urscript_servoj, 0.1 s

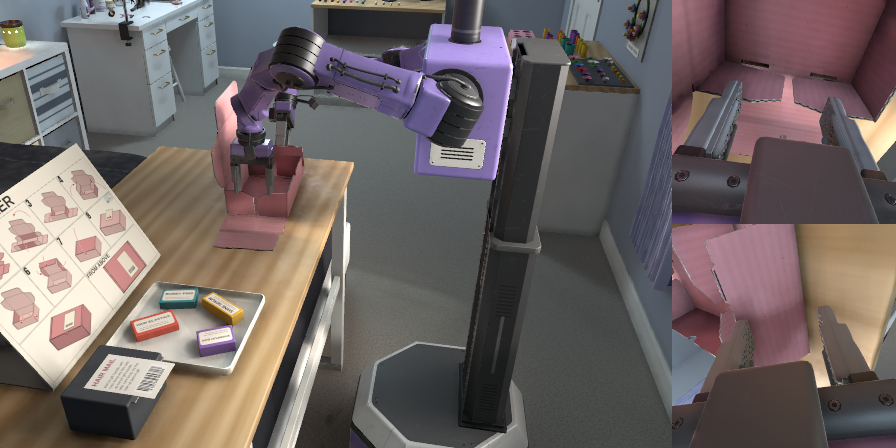R joints 50 56 122 74 -40 -94 29, 535 -292 58, -5 65 -76, 6 -76 -65, 58. L joints 112 8 46 85 -42 -64 -10, 521 38 83, 2 0 -100, -100 -7 -2, 71. Torso joints 762. Base. Camera 91 1316 750, 15 -85 -50, -98 -18 1
servoj([0.8742, 0.9802, 2.1303, 1.2861, -0.7035, -1.6356, 0.5040]) # right
rq_move(98) # right
servoj([1.9555, 0.1385, 0.8037, 1.4753, -0.7337, -1.1232, -0.1755]) # left
rq_move(63) # left
set_torso([0.762])
set_base([0.000, 0.000, 0.0000])

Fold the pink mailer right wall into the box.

servoj([0.8204, 0.9088, 2.1340, 1.2120, -0.6262, -1.5897, 0.4053]) # right
rq_move(79) # right
servoj([1.9360, 0.1337, 0.7953, 1.4695, -0.7444, -1.1102, -0.1795]) # left
rq_move(59) # left
set_base([0.000, 0.000, -0.0004])
